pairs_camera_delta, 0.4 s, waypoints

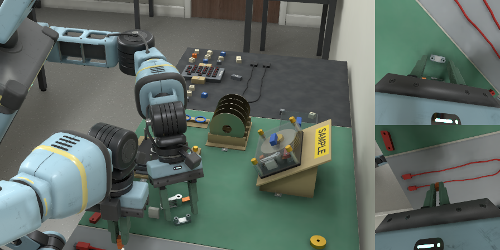R -130 214 997, 0 86 51, 98 9 -16, 9. L -14 189 1131, 13 97 22, -94 19 -27, 50. Base. Camera 765, 0 -86 -51

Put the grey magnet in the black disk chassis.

R: position x=+0 y=+0 z=+0 grip=-9 | L: position x=+0 y=+6 z=+1
